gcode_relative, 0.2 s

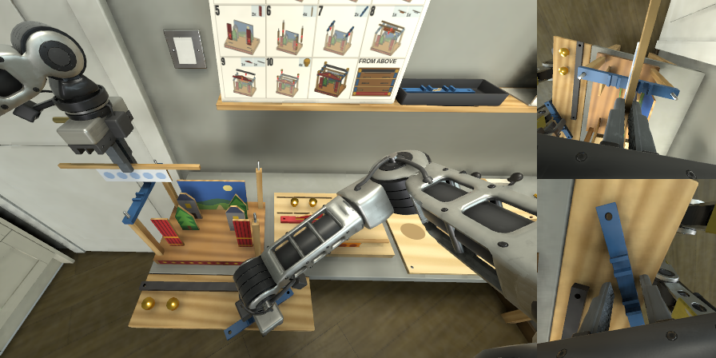R 228 -4 23, 0 -1 -100, -91 -40 0, 34. L 470 243 296, 0 -1 -100, 99 -13 0, 7. Base. Head -7 47. Camera 119 -10 593, 68 -8 -73, -12 -99 0

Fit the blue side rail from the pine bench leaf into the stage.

T1 G91 G1 X0.1 Y0.1 Z-6.5
T2 G91 G1 X0.0 Y0.0 Z0.0 A0.0 B0.0 C0.0 S0.0
